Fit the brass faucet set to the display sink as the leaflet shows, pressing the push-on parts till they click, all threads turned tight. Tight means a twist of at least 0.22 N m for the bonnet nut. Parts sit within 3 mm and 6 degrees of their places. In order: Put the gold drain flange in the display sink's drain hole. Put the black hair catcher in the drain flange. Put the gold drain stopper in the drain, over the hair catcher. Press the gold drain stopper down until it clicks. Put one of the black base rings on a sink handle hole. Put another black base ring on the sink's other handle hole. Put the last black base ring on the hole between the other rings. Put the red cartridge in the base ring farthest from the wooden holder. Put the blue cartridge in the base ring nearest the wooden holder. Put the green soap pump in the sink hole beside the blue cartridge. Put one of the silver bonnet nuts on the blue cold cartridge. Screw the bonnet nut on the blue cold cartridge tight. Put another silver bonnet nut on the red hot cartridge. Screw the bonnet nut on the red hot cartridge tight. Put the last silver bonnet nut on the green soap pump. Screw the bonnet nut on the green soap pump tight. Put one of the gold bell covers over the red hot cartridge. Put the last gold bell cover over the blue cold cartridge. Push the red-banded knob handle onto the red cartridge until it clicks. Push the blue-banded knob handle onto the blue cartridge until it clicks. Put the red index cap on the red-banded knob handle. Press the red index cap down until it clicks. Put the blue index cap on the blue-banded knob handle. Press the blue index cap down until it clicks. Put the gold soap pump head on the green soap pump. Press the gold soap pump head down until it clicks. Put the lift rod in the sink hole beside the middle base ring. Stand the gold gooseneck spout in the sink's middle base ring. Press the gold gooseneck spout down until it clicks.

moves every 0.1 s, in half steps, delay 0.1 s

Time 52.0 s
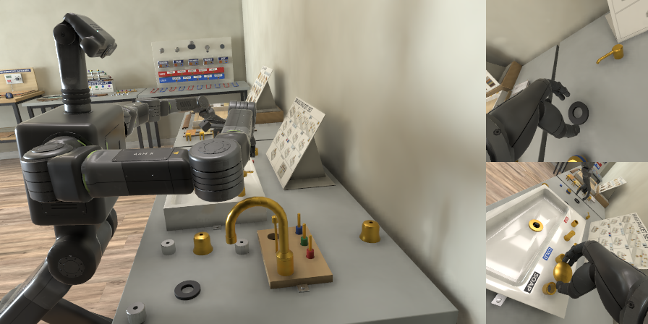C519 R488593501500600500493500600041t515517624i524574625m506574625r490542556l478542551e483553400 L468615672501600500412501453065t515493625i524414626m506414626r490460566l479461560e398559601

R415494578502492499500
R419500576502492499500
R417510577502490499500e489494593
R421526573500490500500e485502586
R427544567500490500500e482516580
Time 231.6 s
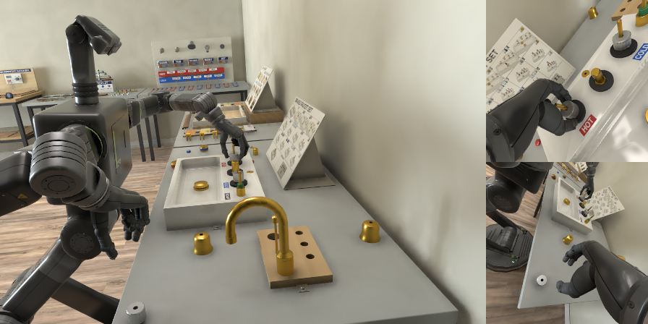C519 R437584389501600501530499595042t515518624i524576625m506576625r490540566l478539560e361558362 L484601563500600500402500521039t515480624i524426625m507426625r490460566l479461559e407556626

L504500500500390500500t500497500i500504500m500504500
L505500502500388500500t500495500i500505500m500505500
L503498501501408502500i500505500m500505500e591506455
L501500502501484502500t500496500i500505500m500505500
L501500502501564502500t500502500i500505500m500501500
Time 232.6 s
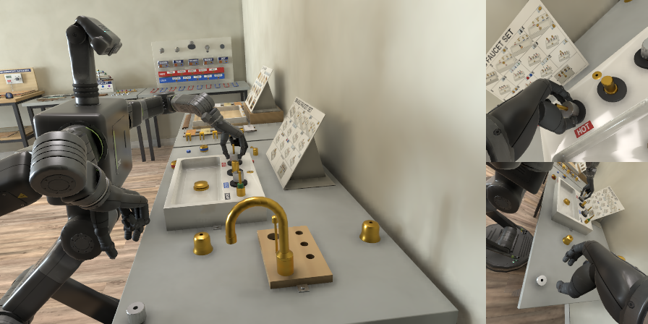C519 R437583389501600501530499595042t515518624i524576625m506576625r490540566l478539560e361559362 L484601562499600501400499507028t517475624i524432626m506432625r490460565l479461559e410557625

L503500501497592499500t499461483r500500497l501500497
L503498501497584499500r500500497
L503498501497562499500t494463483m502518492l500500498
L503500501500474500500t491463483r499500497l500500498
hold
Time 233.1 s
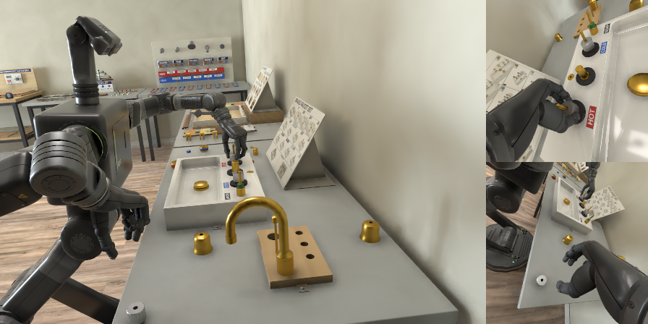C519 R437584389501600501530499595042t515518624i524576625m506576625r490540566l478539560e361559362 L484601563500600500431500572024t526473624i523433625m503434624r491460561l479461555e406557626

L500500500t489463483r500499497l500499498
hold
hold
L506500503500514500500t493462483i497521492r499499499l500499499
L506498503500526500500
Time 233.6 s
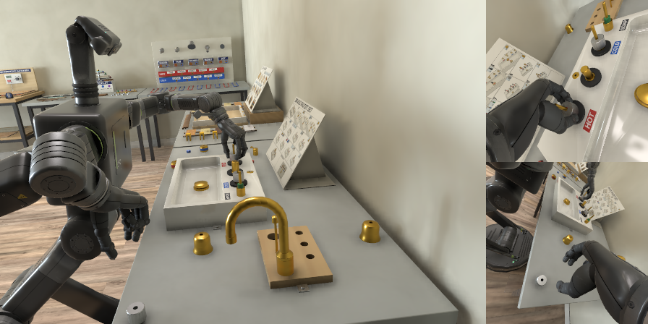C519 R437584389501600501530499595042t515518624i524576625m506576625r490540566l478539560e361559362 L484601562500600500417500556025t520474624i524434625m506433625r491459558l479460552e405557626

L506498503500530500500
L503500501500496500500t490462483r500499499l500499499
hold
hold
L504500503
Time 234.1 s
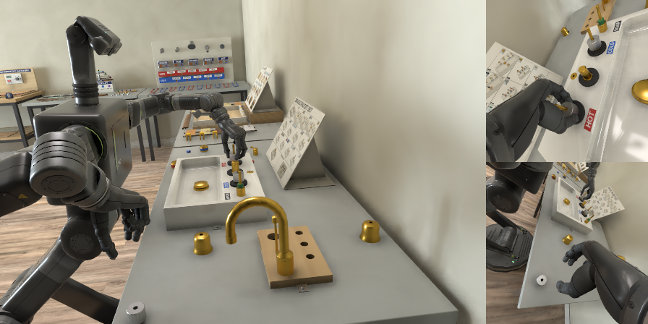C519 R437584389501600501530499595042t515518624i524576625m506576625r490540566l478539560e361559362 L484601562499600500420499560025t520474624i524434625m506432625r490458556l478458551e406557626

Lt490462482i498520493r500499499
R503502501 Lt496471489i498515495m500515494r500499500
R502516504 Lt496489498i499505499m500505499
R503534505 Lt500501500i499499500m500499500r500501500
R503560505 Li499498500
R502578504 Lt499501500i499498500m500498500
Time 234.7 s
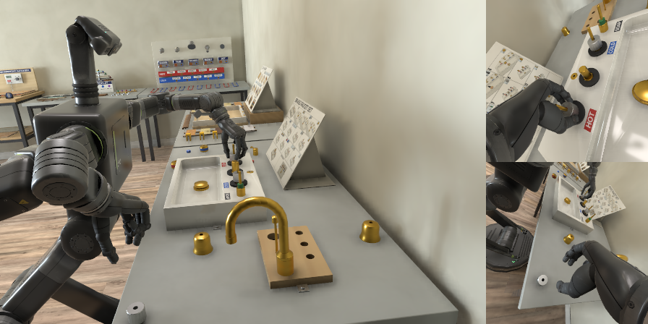C519 R437587389501600501530499595042t515518624i524576625m506576625r490540566l478539560e360559363 L484601562499600500420499560028t520476625i524434625m505432625r490457556l478458551e406557626

R501582502 Lt499501500i499498500m500498500
R501574502e494510506 Lt498506500i500495500m500494500r500500502l500501501
R503556501 Lt496507500i500492500m501493500r500500504
R503538501 L503498501t495505500i500494500m501496500r499499505l501502505
R502524499 L501480502t496501500i500498500r500501506l501501503
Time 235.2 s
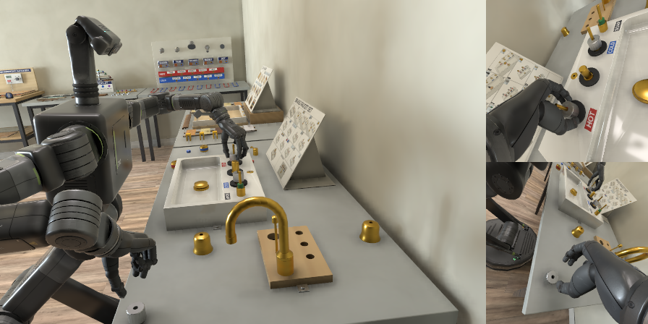C519 R437606390500600501530499595042t515518624i524576625m506576625r490540566l478539560e357560364 L484601562500600500421499561039t519481625i524427626m505426625r490459558l478459552e406557626

R501514502 L501458502m500501500r500500504l500500504
R501508502 L503442501t499498500l500501504
R501504502 L503436501r500500502l500501504
R502502499 L499434510l501501503
L495440523t500502500i500497500m500497500
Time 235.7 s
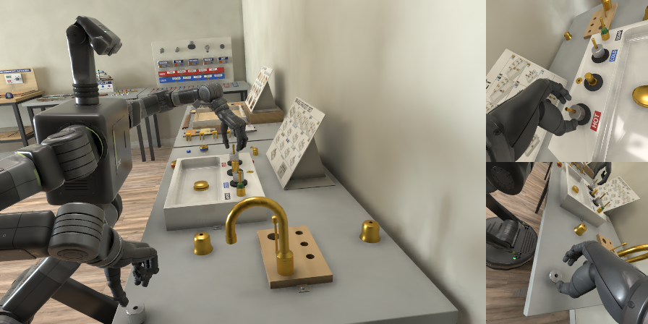C519 R437611390501600501530499595042t515518624i524576625m506576625r490540566l478539560e357560364 L484590563500600500421500561041t515482625i524425626m506425625r490459564l478461558e407555626

L484458554t500504500i500495500m500496500r500501501
L473478585t500504500i500496500m500496500r500501501
L467494602
L466504605499500498500
L468510604
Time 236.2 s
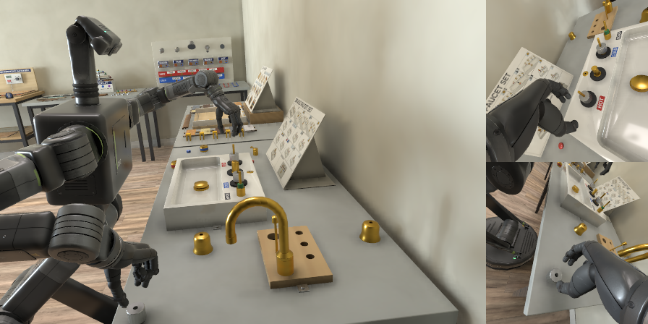C519 R437611390501600501530499595042t515518624i524576625m506576625r490540566l478539560e357560364 L479581578500600500421500561049t515485624i524421626m506421625r490460566l479461559e395553628

L469516601
L472520595
L474524582
L482524562500500500500
L490522540
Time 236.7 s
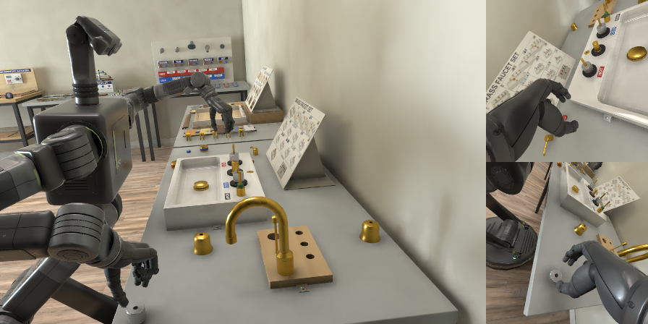C519 R437611390501600501530499595042t515518624i524576625m506576625r490540566l478539560e357560364 L470585604501600500421501561049t515485624i524421626m506421625r490460566l479461559e378552628

L495518521
L499516510
L502510504
L503506501
hold
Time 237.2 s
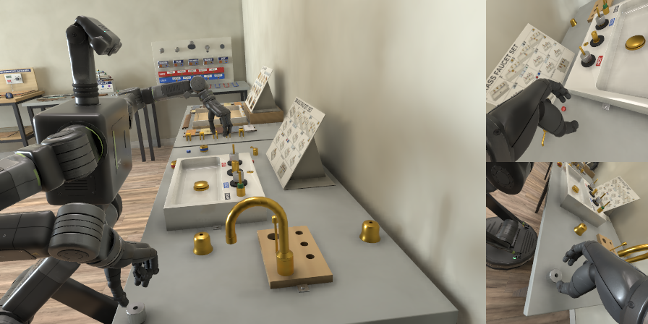C519 R437611390501600501530499595042t515518624i524576625m506576625r490540566l478539560e357560364 L468590610501600499421501561049t515485624i524421626m506421625r490460566l479461559e375551628

hold
hold
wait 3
R502518499
R501536497
R501546497
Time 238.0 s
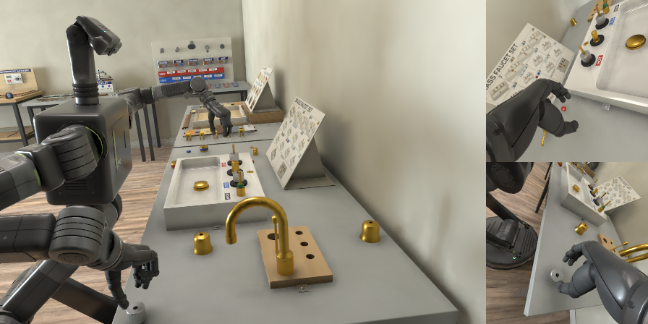C519 R437613390501600501530499595042t515518624i524576625m506576625r490540566l478539560e357560364 L469590610501600500420501561049t515485624i524421626m506421625r490460566l479461559e375551628

R501542497
R502532499e500506500
R501522502e503508501
hold
R502502499
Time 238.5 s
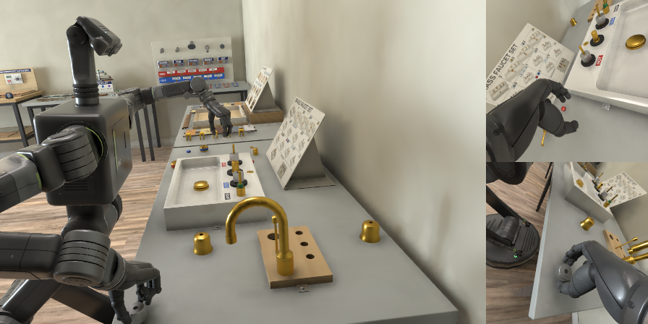C519 R437622390500600501530499595042t515518624i524576625m506576625r490540566l478539560e358561364 L469590610501600500420501561049t515485624i524421626m506421625r490460566l479461559e375552628

R502500499498500501500
R502500499t500505500i500496500m500495500
hold
Ri500496500m500495500
Rt500504500i500496500m500495500
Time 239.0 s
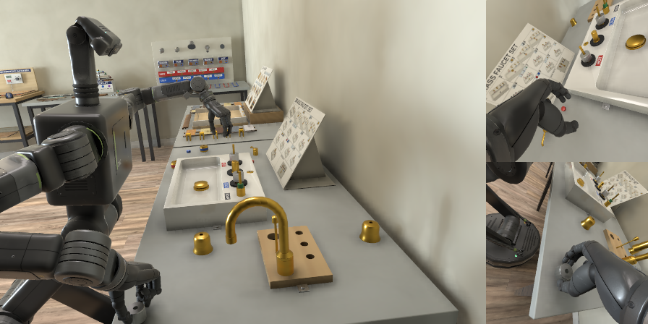C519 R437622389500600500530500595035t515522624i524572625m506571625r490540566l478539560e358561364 L469590610501600500420501561049t515485624i524421626m506421625r490460566l479461559e375552628

Rt500504500i500496500m500495500
Rt500499500i500496500m500499500
Ri500499500m500501500
Rt501511497i500497499m500495498r500500499l501500499
Rt502524494i499492498m500489496r500500497l501500497
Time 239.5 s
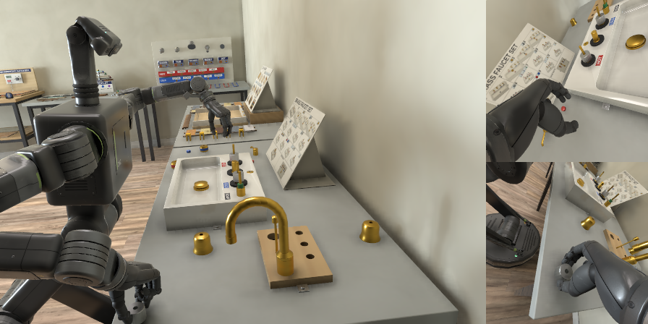C519 R437622389500600500530500595033t515522625i524569625m506570626r490540566l478539560e358561364 L469590610501600500420501561049t515485624i524421626m506421625r490460566l479461559e375552628

hold
Rt501520495r500500497
Rt501518495i499491498m499489496r500500497l500500498
R504488503500498500500l500500498
R506470506500494500500r500500497l501500498
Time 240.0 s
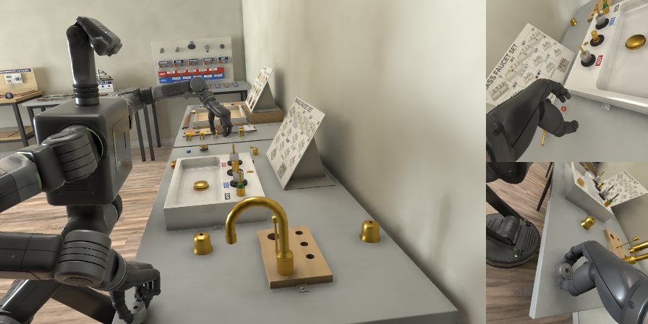C519 R437622389500600500530500595028t515525624i524568625m506569625r490540562l479539556e358561364 L469590610501600500420501561049t515485624i524421626m506421625r490460566l479461559e375552628

R513454525500484500500r500500497l501501498
R528444551500474500500
R542442573500468500500t501519495r500501497l500500498
R548448583501466502500t502521494i498490498m500488496l500500498
R549454590501464502500t502524492i498489497m500486495
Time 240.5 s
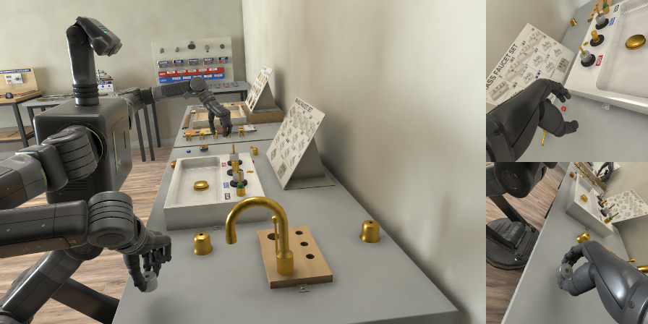C519 R443610401500600500511500599028t515525624i524568625m506569625r491541558l479540553e368559359 L469590610501600500420501561049t515485624i524421626m506421625r490460566l479461559e375552628

R549456590500462500500t502527491i498487496m499485494r499501499l500501499
R550458591502462499500l500501499
R548460592502464499500r499501499
R551460593500464500500m500486495r500502499l500501499
R551458593500464500500e649468523
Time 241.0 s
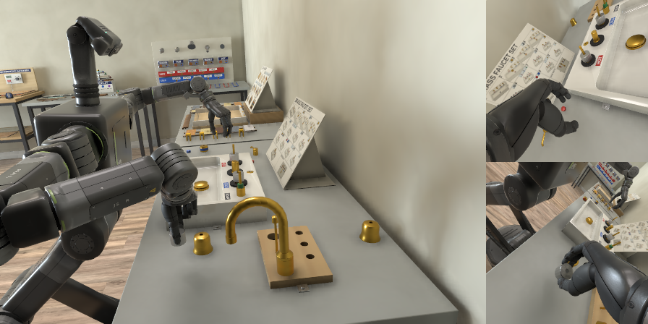C519 R456599425500600500477500597028t515525624i523568625m505568625r490542556l479541551e402555354 L469590610501600500421501561049t515485624i524421626m506421625r490460566l479461559e375552628

R551460593503464501500e644462542
R550460591502464499500
R550460591502464499500 L500500500
R548458592500464500500
R548460592500462500500
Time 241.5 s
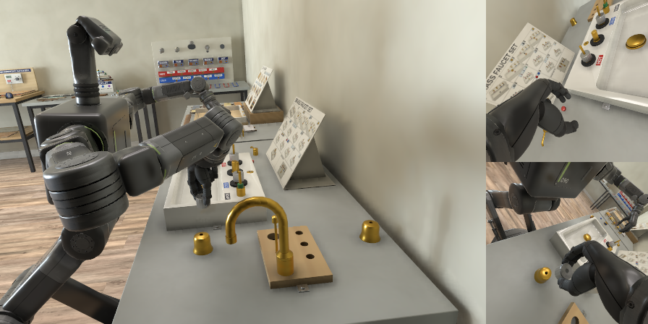C519 R469588449499600500447499585028t515525624i523568625m506568625r490543556l478542551e439546365 L469590610501600500421501561049t515485624i524421626m506421625r490460566l479461559e375551628

R547460591500464500500e598466597
R547460591502464499500e587468605 Le498504501
R548460592502464499500e581474615
R547466591502464499500e568484616
R548468588500464500500e555480622
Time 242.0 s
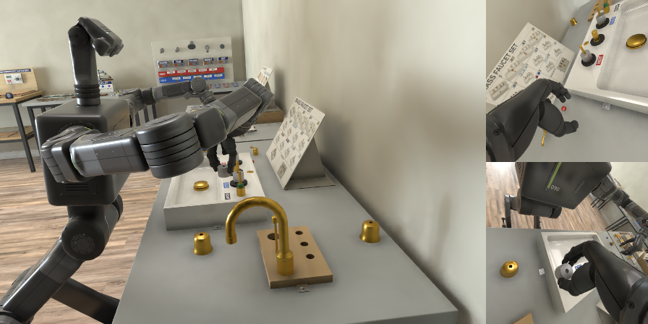C519 R482579474499600500422499562028t515525624i523568625m506568625r490543556l478542551e465539392 L469591610501600500420501561049t515485624i524421626m506421625r490460566l479461559e375552628

R538476575500470500500 Le501496502
R527494554499478498500
R518502533501486497500
R511504519502492499500
R504508507500494500500
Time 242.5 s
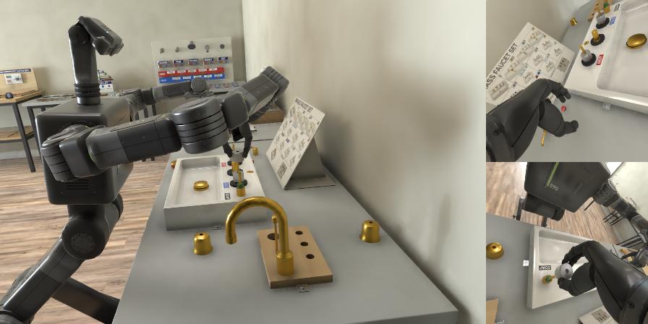C519 R490575490499600500410499544028t515525624i523568625m506568625r490543556l478542551e475537417 L469590610501600499420501561049t515485624i524421626m506421625r490460566l479461559e375552628

R501508502
R500504500
R499500498502500499500
R499498498
hold
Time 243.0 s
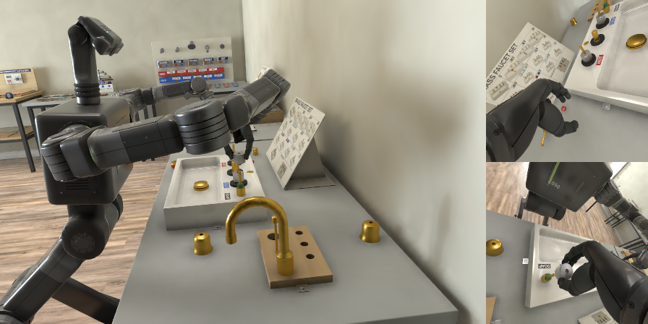C519 R491577491499600500409499542028t515525624i523568625m506568625r490543556l478542551e476538419 L469590610501600499420501561049t515485624i524421626m506421625r490460566l479461559e375552628

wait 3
R496496497
R494496497
hold
hold
R498498496
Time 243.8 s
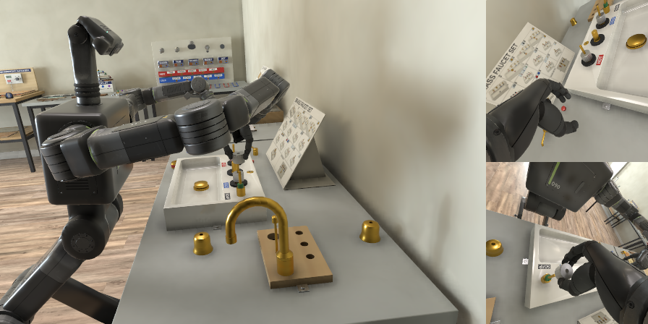C519 R490577491499600500409499542028t515525624i523568625m506568625r490543556l478542551e476538419 L469590610501600499420501561049t515485624i524421626m506421625r490460566l479461559e375552628

hold
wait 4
R497512495499500498500
R497528490e501508493
R498538492e501512493
R498538496e501512497
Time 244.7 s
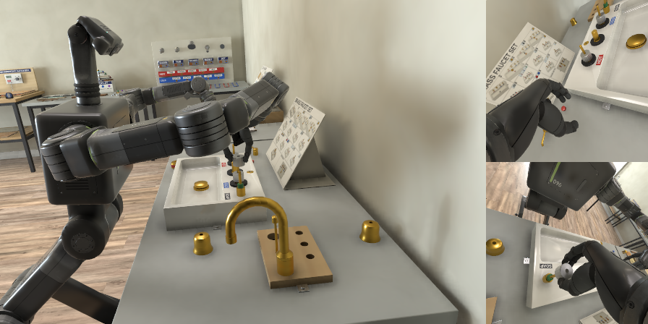C519 R490580490500600500409500542028t515525624i523568625m506568625r490543556l478542551e476539417 L469590610501600499420501561049t515485624i524421626m506421625r490460566l479461559e375552628

R499532498e502514499
R498526496
R498518496
R499508498
hold
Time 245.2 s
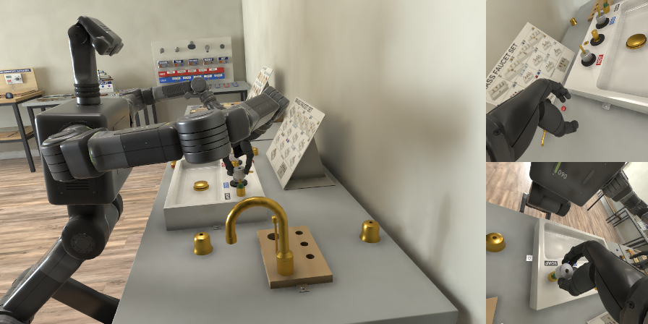C519 R490588489500600500409500542028t515525624i523568625m506568625r490543556l478542551e476542417 L469590610501600499420501561049t515485624i524421626m506421625r490460566l479461559e375552628

hold
R496498497
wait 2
R499498498
hold
R499500498
R499502498
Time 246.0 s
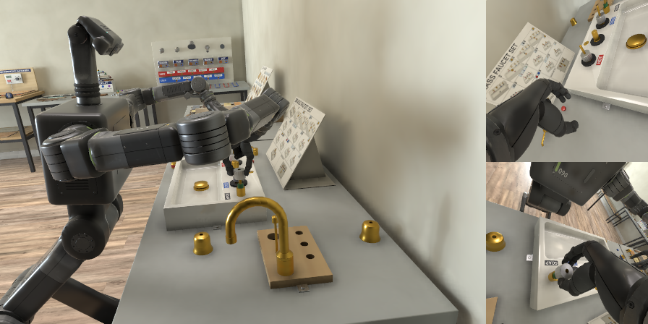C519 R490589489500600500409500542028t515525624i523568625m506568625r490543556l478542551e476543417 L469590610501600499420501561049t515485624i524421626m506421625r490460566l479461559e375552628

R499504498
R499504498
R498504496
R496506497
R497510499
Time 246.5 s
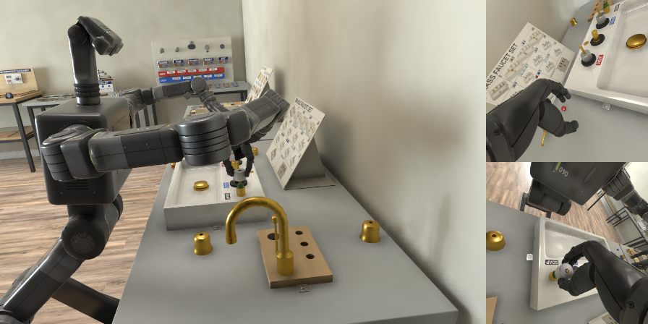C519 R490590490500600500409500542028t515525624i523568625m506568625r490543556l478542551e476544417 L469590610501600499420501561049t515485624i524421626m506421625r490460566l479461559e375552628

R499498498
R500496496
hold
hold
hold
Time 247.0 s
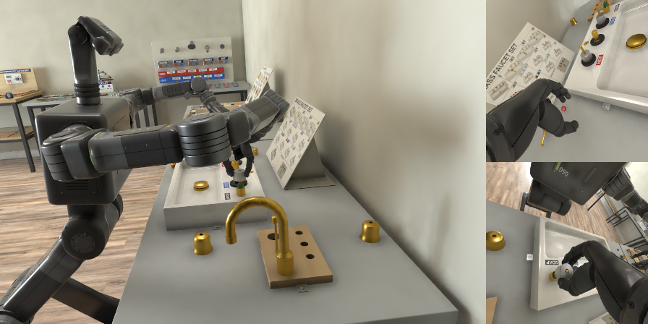C519 R490590489500600500409500542028t515525624i523567625m506568625r490543556l478542551e476544416 L469590610501600499420501561049t515485624i524421626m506421625r490460566l479461559e375552628

hold
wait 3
R498496496
R498492496
R499490498
R499494503499500498500
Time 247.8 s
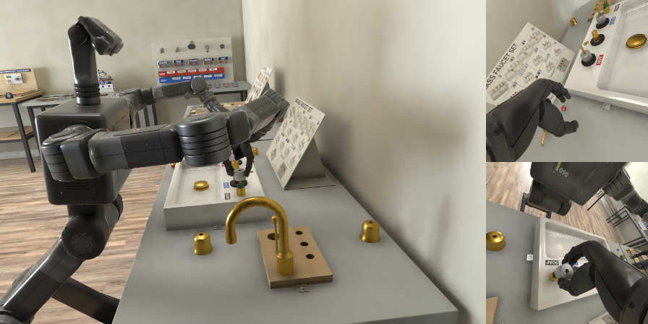C519 R490590489500600500409500542028t515525624i523567625m506568625r490543556l478542551e476544416 L469590610501600499420501561049t515485624i524421626m506421625r490460566l479461559e375552628

R497498504
R496502502
R497504499
R498504496
R498504496
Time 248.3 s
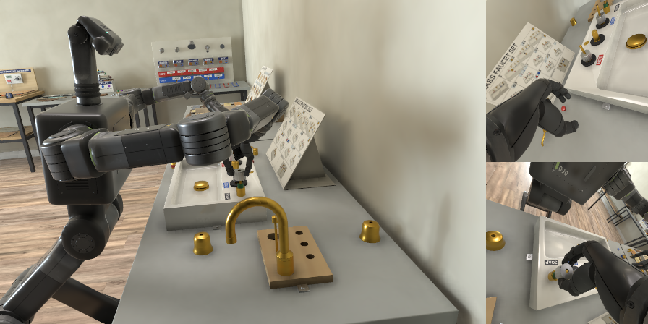C519 R490590490500600499409501542028t515525624i523567625m506568625r490543556l478542551e476544417 L469590610501600499420501561049t515485624i524421626m506421625r490460566l479461559e375552628

R498506496
R499508498
R499508498
R497508499
R497508499
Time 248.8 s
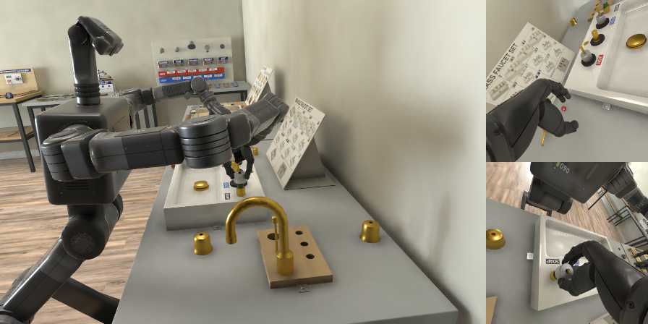C519 R490593490500600499409500542028t515525624i523567625m506568625r490543556l478542551e477545417 L469590610501600499420501561049t515485624i524421626m506421625r490460566l479461559e375552628

R499508498
R498508496
R498508496
R498508496
R499508498
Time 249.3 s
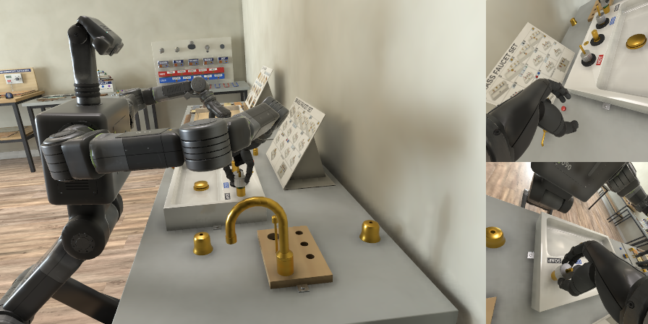C519 R490595490500600499409500542028t515525624i523567625m506568625r490543556l478542551e477547417 L469590610501600499420501561049t515485624i524421626m506421625r490460566l479461559e375552628

R499508498
R499506498
R499506498
R499508498e500500500
R498510496e500498500
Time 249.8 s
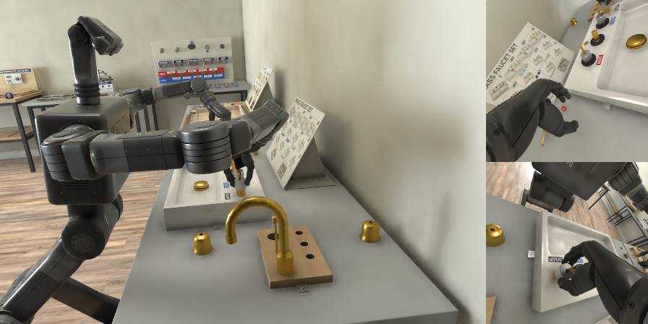C519 R490598490500600499409500542028t515525624i523568625m506568625r490543556l478542551e477548417 L469590610501600499420501561049t515485624i524421626m506421625r490460566l479461559e375552628

R498506496
hold
hold
R499498498
hold
hold
R498498496
R499498498
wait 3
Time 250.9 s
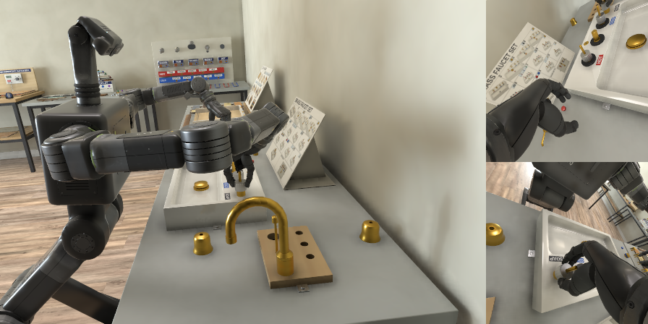C519 R490599490500600499409500542028t515525624i523568625m506569625r490543556l478542551e477548417 L469590610501600499421501561049t515485624i524421626m506421625r490460566l479461559e375552628

R499498498500508500500
R498500496502544499500t502526492i499489497m500487496
R498502496502582499500t502525492e477492424
R498502496502604499500t502524493m500488496
R498502496500606500500t503522493i498490497e463470420
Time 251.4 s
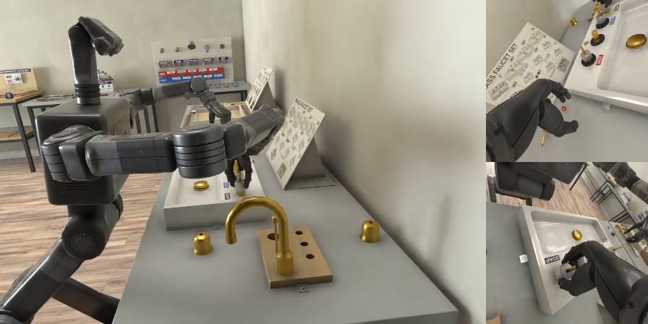C519 R490599490500600500432500573028t513526624i524567625m507569625r490543556l478542551e475547409 L469590610501600499421501561049t515485624i524421626m506421625r490460566l479461559e375552628

R498502496500604500500t503521494i498491498m499488496
R499502498502600499500t504519495i499492498m499489496e464436456
R499502498502588499500t504521494i499491498m499488496
R499500498502572499500t503523493i499489497m500487496
R499502498500564500500e482428512
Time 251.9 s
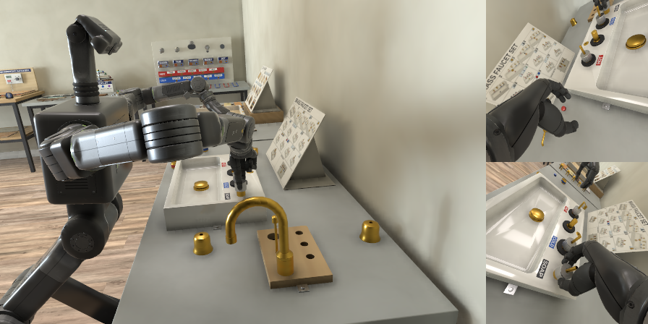C519 R490599490500600500511500599028t514525624i524568625m506569625r490543556l478542551e466535395 L469590610501600499420501561049t515485624i524421626m506421625r490460566l479461559e375552628

R499502498500562500500t503524492m500487495e486436521
R498502496498562501500i498489497e495470512
R498502496498562501500e508510507
R499502498500564500500t505525492m499486495
R501502497500572500500t505526491i498487496m499485494
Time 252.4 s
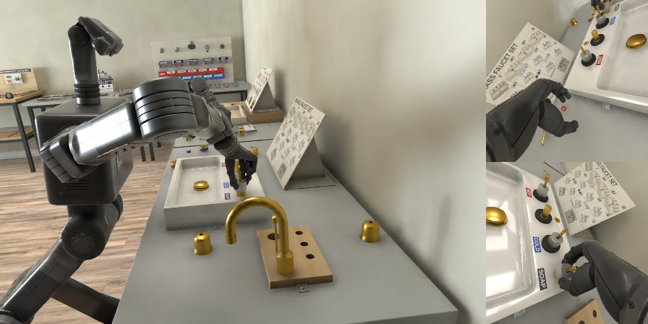C519 R490599491500600500562500579028t514526624i524568625m507569625r490543556l478542551e463525397 L469590610501600499420501561049t515485624i524421626m506421625r490460566l479461559e375552628

R501500497500586500500t505527491
R500500500500596500500
R502502499500604500500t503528490i498486496m499484494e529480596
R502500499500608500500m499485495
R501500497500608500500i498487496
